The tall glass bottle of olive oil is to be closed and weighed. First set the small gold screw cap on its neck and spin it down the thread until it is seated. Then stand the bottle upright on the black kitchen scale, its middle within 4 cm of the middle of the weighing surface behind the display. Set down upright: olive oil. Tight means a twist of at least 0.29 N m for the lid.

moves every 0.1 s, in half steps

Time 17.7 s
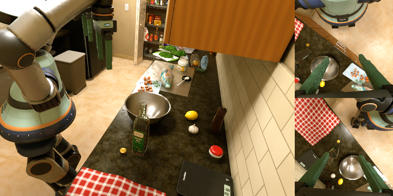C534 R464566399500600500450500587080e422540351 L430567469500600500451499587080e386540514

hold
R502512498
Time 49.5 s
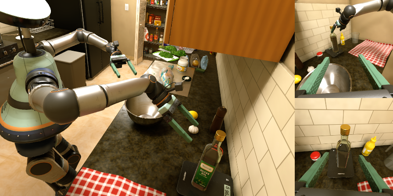C534 R547611366574558464456501410080e450569339 L479603451546524414412500453078e396586548

hold
hold
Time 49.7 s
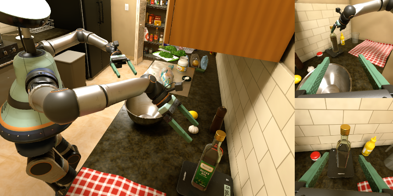C534 R547611366574558464456501410080e450569339 L479603451546524414412500453078e396586548

hold
hold
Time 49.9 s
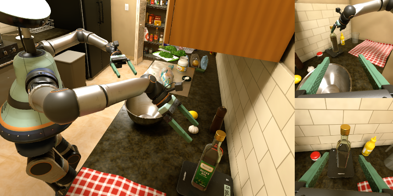C534 R547611366574558464456501410080e450569339 L479603451546524414412500453078e396586548

hold
hold
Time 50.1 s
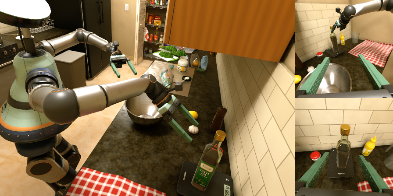C534 R547611366574558464456501410080e450569339 L479603451546524414412500453078e396586548

done
